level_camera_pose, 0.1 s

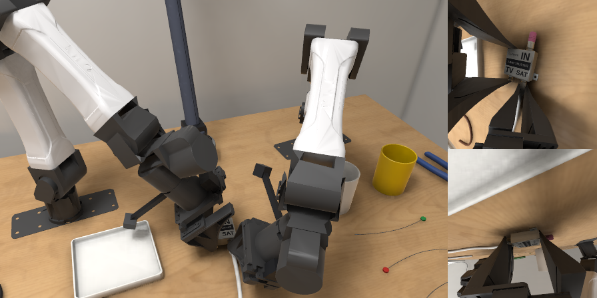R -27 525 462, 61 78 9, -15 0 99, 60. L 22 522 432, -56 82 16, 83 54 14, 11. Camera 538, 0 58 81, 100 0 0
R493631365561578509485500599060 L505630358444582516583554514011

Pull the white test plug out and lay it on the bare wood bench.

R493631365561578509486500599050 L506630355445582513583554512001
